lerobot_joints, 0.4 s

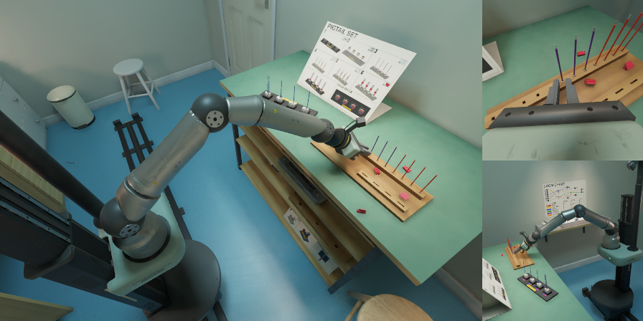R joints -5 52 -22 73 -34 6 57, 841 -159 57, 75 -35 -56, -42 -91 1, 12. Torso joints 377. Base. Camera 224 -435 697, 26 58 -77, 87 -49 -8
{"j1.pos": -5.2, "j2.pos": 51.8, "j3.pos": -21.9, "j4.pos": 72.5, "j5.pos": -33.8, "j6.pos": 6.1, "j7.pos": 56.5, "grip.pos": 11, "t1.pos": 377.4, "forward.pos": 0.0, "left.pos": 0.0, "turn_left.pos": 0.0}

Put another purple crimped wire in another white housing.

{"j1.pos": -3.5, "j2.pos": 52.9, "j3.pos": -20.0, "j4.pos": 70.0, "j5.pos": -33.7, "j6.pos": 6.8, "j7.pos": 55.7, "grip.pos": 11, "t1.pos": 377.4, "forward.pos": 0.0, "left.pos": 0.0, "turn_left.pos": 0.0}
